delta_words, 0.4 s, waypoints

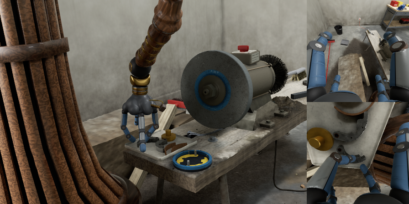R -97 477 1204, -11 99 -1, -99 -11 -13, 27, tips 0 -23 178, 142 0 161, 0 24 179, -143 0 160. L -371 -217 1703, 75 50 44, 65 -66 -37, 195, tips 0 110 179, 110 0 179, 0 -110 179, -110 0 179. Base. Camera 510, -2 27 96, 100 9 0

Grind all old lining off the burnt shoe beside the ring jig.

R right 1 tipleft 2 open 2t500499500i504500496m499500501r496500496 L right 0 B500500500
